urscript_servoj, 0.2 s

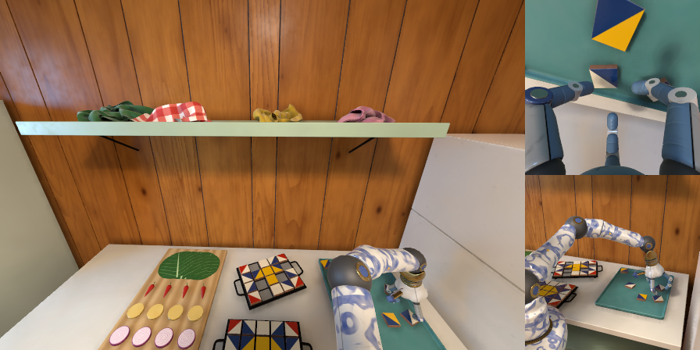R joints 1 66 -62 77 55 54 -56, 545 -386 54, 7 -29 -95, 98 -15 12, 59, tips 0 -37 139, 33 20 140, -32 19 139. Torso joints 504. Base. Camera 33 154 768, 93 3 -35, 4 -100 0
servoj([0.0215, 1.1592, -1.0807, 1.3416, 0.9684, 0.9360, -0.9723])
rq_move(149)
set_thumb([0.000, -0.037, 0.139])
set_index([0.033, 0.020, 0.140])
set_middle([-0.032, 0.019, 0.139])
set_torso([0.504])
set_base([0.000, 0.000, 0.0000])

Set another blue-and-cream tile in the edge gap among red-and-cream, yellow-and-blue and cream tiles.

servoj([0.0695, 1.1658, -1.0519, 1.3151, 0.9755, 0.9119, -1.0345])
set_thumb([0.000, -0.038, 0.139])
set_index([0.033, 0.019, 0.140])
